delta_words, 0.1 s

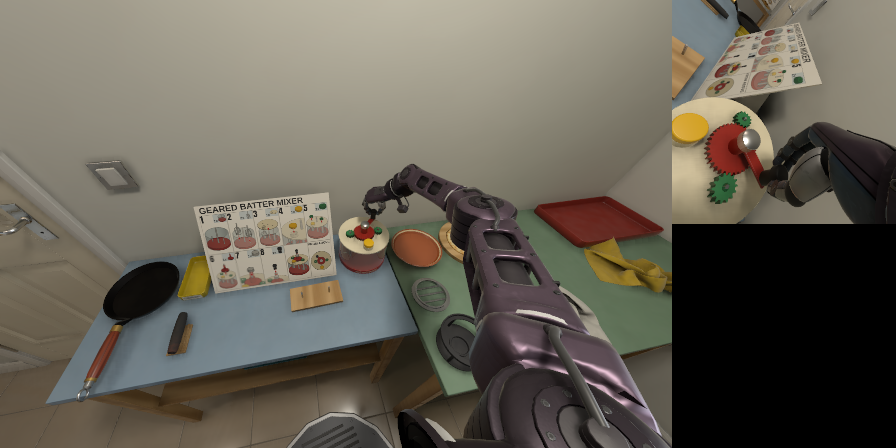R 127 512 589, 5 97 22, -94 -2 34, 15, tips 12 22 105, 19 49 105, 5 51 105, -9 36 47, -18 35 43. Base. Head -21 44. Camera 706, 0 70 72, 100 0 0

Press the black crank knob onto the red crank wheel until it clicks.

R left 24 away 10 close 15t504519494i498488495m500493497r500500500l500500500 B500500500
